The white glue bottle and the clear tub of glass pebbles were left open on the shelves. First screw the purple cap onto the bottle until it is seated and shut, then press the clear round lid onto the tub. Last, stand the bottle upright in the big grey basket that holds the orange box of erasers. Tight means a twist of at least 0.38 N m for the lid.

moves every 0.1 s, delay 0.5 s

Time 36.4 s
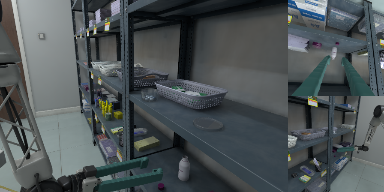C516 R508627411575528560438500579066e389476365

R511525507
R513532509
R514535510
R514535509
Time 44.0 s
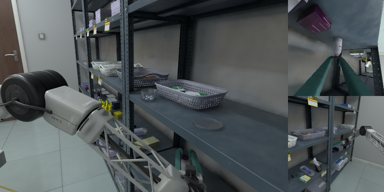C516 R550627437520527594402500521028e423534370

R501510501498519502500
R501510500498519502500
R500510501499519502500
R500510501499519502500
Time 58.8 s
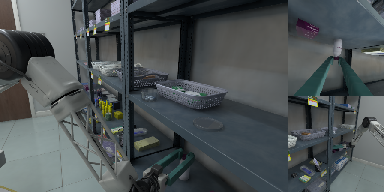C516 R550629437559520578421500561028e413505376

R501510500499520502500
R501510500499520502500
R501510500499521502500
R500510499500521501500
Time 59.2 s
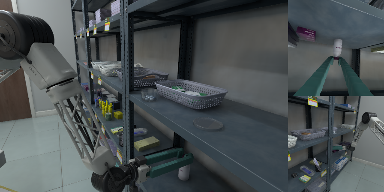C516 R550629437579520558440500580028e409494388

R500510499500521501500
R500510499500521501500
R500510499499520502500
R499508499499517502500
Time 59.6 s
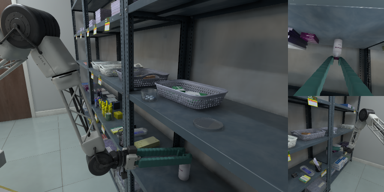C516 R550629437592521534465500594028e407487405

R499506499500512501500
R499502499500507501500
R499500498
R499499499
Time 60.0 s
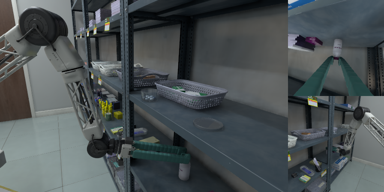C516 R551629437598520508492499600028e407486427

hold
R500499500500500499500
hold
hold
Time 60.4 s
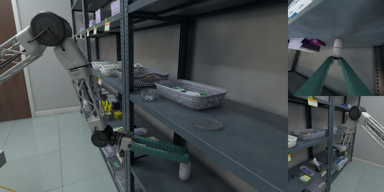C516 R551629437598520492509500600028e405486440

hold
hold
R504498501500498500500
R510496503500495500500
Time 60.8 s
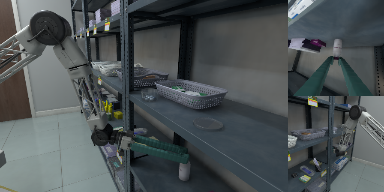C516 R550629436597522490510500599028e405485441

R516494506500492500500
R521494508500490500500
R527495510500487500500
R532498512500484500500
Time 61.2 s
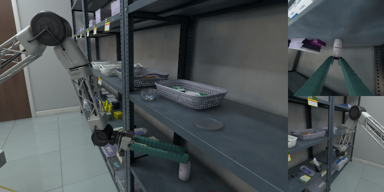C516 R550629437597521490510500599028e405485441

R535499513500482500500
R537499513501481500500
R536499512500481500500
R533501511500482500500
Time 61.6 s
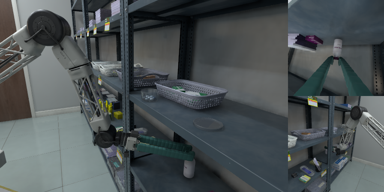C516 R558626440598521501499500600028e406485435

R528500510500485499500
R523502508500488499500
R515505505500493499500
R507510502
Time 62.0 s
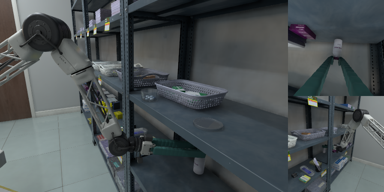C516 R573626445595521524476500597028e410490422

R501509500500499499500
R498506498
R493506496
R487507493500500501500
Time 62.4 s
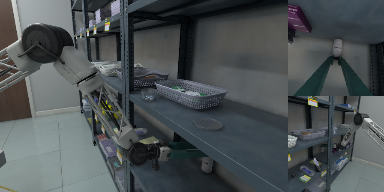C516 R584627449589521540459500591028e415499411

R481507491
R478509489
R476511489
R475513489
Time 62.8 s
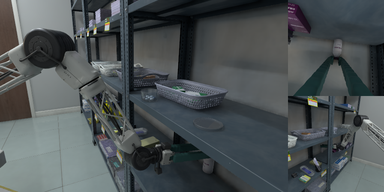C516 R585629450588520543456500590028e417503409

R477514490
R481514491
R488514494
R494513498
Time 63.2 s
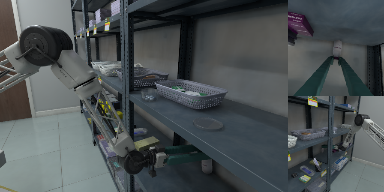C516 R578629446588518543456500590028e416501406

R500513501
R505514504
R508512505
R506508504
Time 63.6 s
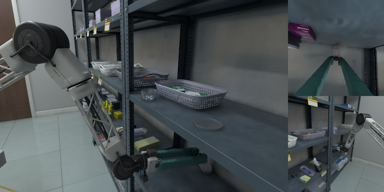C516 R569631441588519543456500590028e414499403

hold
R505508503
hold
R505508505
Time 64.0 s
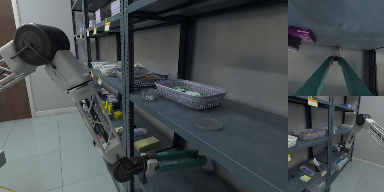C516 R569634441588519544456500590028e415500402

hold
R505509504500501501500
R507511504
R508511504502503502500
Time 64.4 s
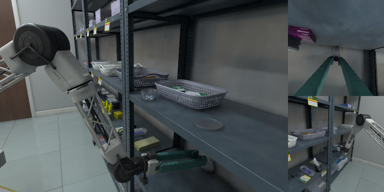C516 R569634441588520544455500589028e415501402

R508512505505506504500
R508512505507509505500
R508512505508510505500
R508512505510511506500
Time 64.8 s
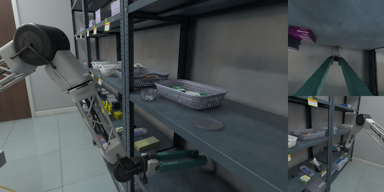C516 R569634441588520544455500590028e415501402

R508512505511511506500
R508513505511512506500
R508513505512512507500
R508513506512512507500
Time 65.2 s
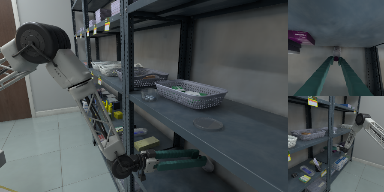C516 R569634441590521538463491592028e415499405

R508513506512512507500
R508513508512512506500
R508513508512511506500
R508513507512511506500
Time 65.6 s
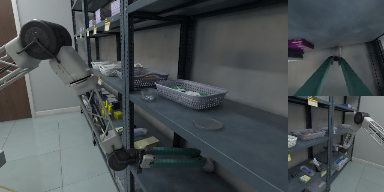C516 R570634440594522528478476594028e414497412

R508513506512510506500
R508514506510509505500
R508514504509508504500
R508514504507506504500
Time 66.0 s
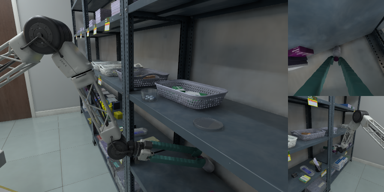C516 R570634440595526516496460592028e412493421

hold
hold
R503508502502500501500
R498503499501499501500
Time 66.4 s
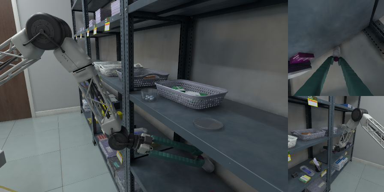C516 R570634440595531507511449585028e409489428

R498501500497496499500
R500499501492492497500
R501498499488489495500
R502497498486488494500
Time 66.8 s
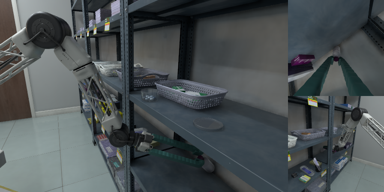C516 R570634440594532505515446583028e408488431

R503496500485488493500
R504495503485489493500
R506493505485489493500
R509491508485488492500
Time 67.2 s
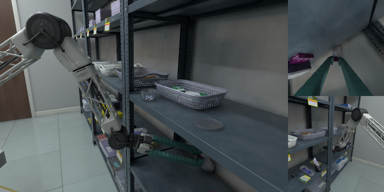C516 R569634441595531509507452587028e408488429

R513491510486486492500
R515492510488485493500
R517493510491486494500
R518494509493487495500
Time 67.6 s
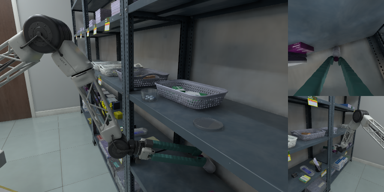C516 R571633441595526519489472595028e411492421

R519497509496490497500
R518498509498493498500
R516501508
R513501506500499498530
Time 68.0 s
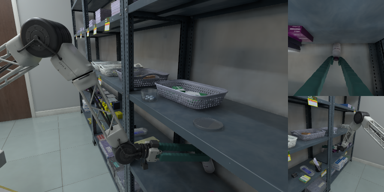C516 R576629444592522532469493595028e413495414

R507500504
hold
hold
hold
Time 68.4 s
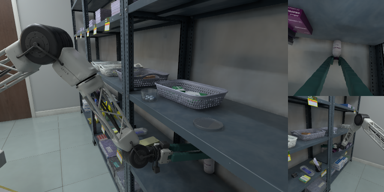C516 R583628448588522542457499590028e416500408

R500501500
hold
hold
hold
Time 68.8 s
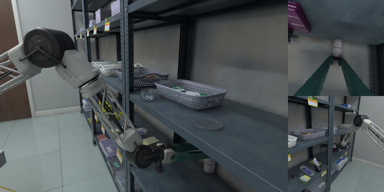C516 R586629450588522543456500590032e417503409

hold
R494499497
R488497494
R481494489
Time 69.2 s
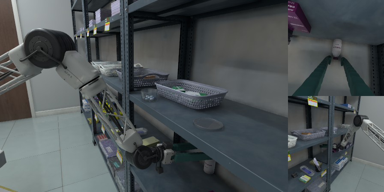C516 R586629450588521543456500590058e417503409

R475492486500500501540
R468488482499502502540
R464487479497503504540
R463483474496505506540
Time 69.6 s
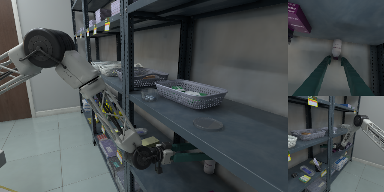C516 R586629449588521543456500590058e417503409

R464482471495507507540
R465481470493508508540
R465481470493508509538
R465480469493508509500
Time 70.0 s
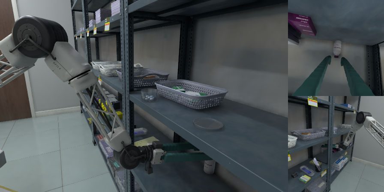C516 R573625442589522541458500591058e412495406

R465481469493509510500
R465480470492509510500
R465479470492508509500
R465480469493508509500
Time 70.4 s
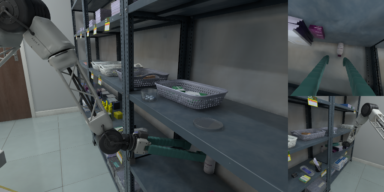C516 R558618431590533530467504594088e399476405

R465480469493508510500
R465478470493507510500
R466477470493507510500
R467477469494506510500
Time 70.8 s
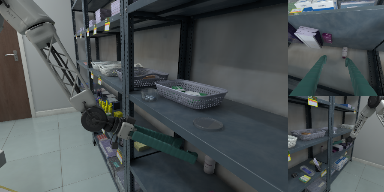C516 R545610419588544518476509597112e382457408

R468475470494505510500
R470473468494504510500
R471472470495503510500
R474472471497502510500
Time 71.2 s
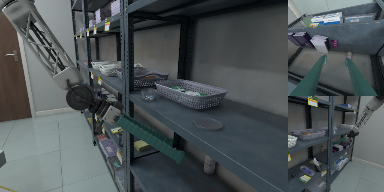C516 R529601405583556503485517597112e364443409

R477472473498501509500
R480470471499500508500
R480466470500499508500
R484461472502498508500
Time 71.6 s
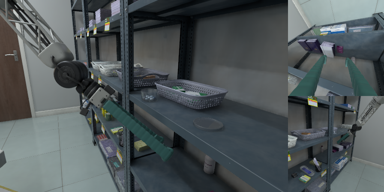C516 R516590393575566494488523597112e347432410

R489459473503497508500
R497458476505497507500
R506457481506496505500
R517459486506496503500
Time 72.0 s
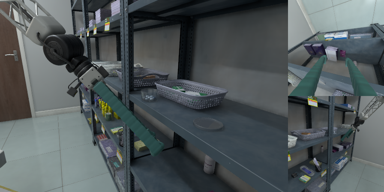C516 R507580383568573491487524596112e334425408

R526462490507496501500
R536469495507497499500
R543475498506497498500
R547483502505498498500
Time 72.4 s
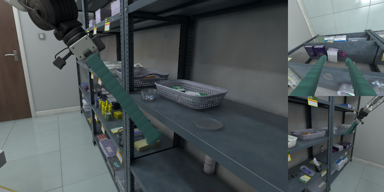C516 R503561372559581499480516597112e327423403

R547488503504499498500
R544492504504500497500
R538495504503500496500
R530496504502500496500
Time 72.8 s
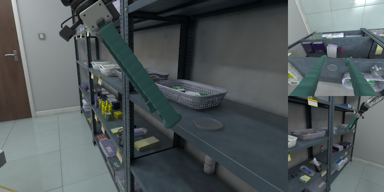C516 R514545368557582510474506596112e334427396

R522497504
R513498502501500498500
hold
R501499500
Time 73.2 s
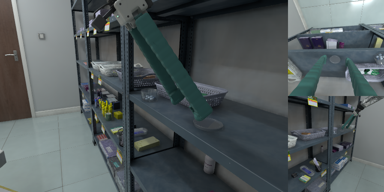C516 R533540369557581515473501596112e350436391

hold
hold
R505506501500500499492
R511514502
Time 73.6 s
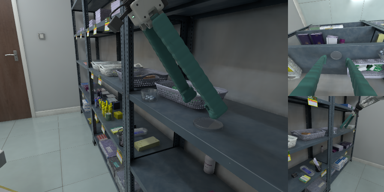C516 R540540370558580517472500596112e357440390

R516522503
R516524504
R512523503500500500500
R506516501
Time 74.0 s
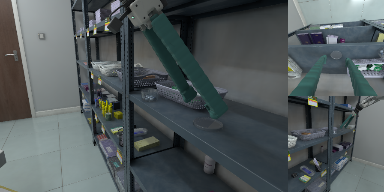C516 R541540370559579517472500596112e357440390

R502508500
hold
hold
hold
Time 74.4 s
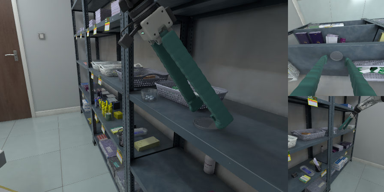C516 R547549371559579517472500596104e362444389

R500500499500500500473
hold
R500500500
hold
